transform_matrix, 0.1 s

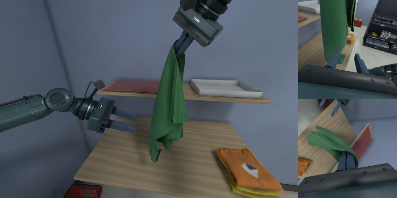R 516 -16 1357, 42 46 -78, 32 73 60, 3. L 427 113 1149, 23 -87 -44, -97 -21 -11, 46. Base. Head 8 24. Camera 121 13 1378, 90 13 -41, 14 -99 0
right matrix: -0.848 0.323 0.421 0.516 0.507 0.728 0.461 -0.016 -0.157 0.604 -0.781 1.357; gripper: 0.003
left matrix: -0.002 -0.973 0.233 0.427 -0.454 -0.206 -0.867 0.113 0.891 -0.108 -0.441 1.149; gripper: 0.046
base: 0.000 0.000 0.000
head: 0.138 0.420

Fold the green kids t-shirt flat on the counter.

right matrix: -0.847 0.324 0.421 0.516 0.507 0.727 0.462 -0.016 -0.157 0.605 -0.781 1.357; gripper: 0.002
left matrix: -0.003 -0.983 0.184 0.425 -0.424 -0.166 -0.891 0.091 0.906 -0.080 -0.416 1.160
head: 0.138 0.421
